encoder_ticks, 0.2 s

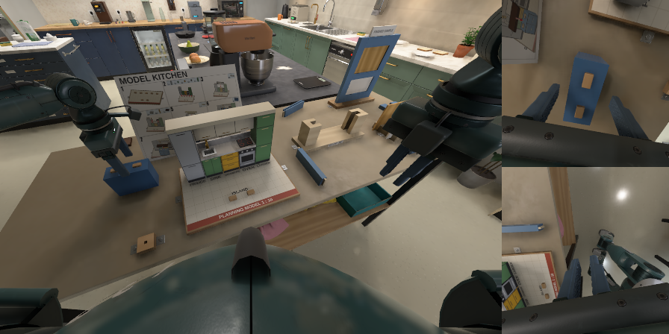R joints 125 71 -100 131 114 -100 122, 310 -265 233, 1 0 -100, -87 -50 -1, 16. L joints 101 66 -103 97 94 -87 141, 461 374 112, 0 1 -100, -93 -36 0, 78. Torso joints 449. Base. Head 0 47. Camera 109 0 467, 68 0 -73, 0 -100 0
3469,2852,913,3536,3341,915,3431,16,3194,2801,879,3149,3112,1060,3653,78,449,0,0,2048,2049,2582

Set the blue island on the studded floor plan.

3469,2852,913,3536,3341,915,3431,16,3152,2799,870,3143,3092,1105,3651,78,449,0,0,2048,2048,2582
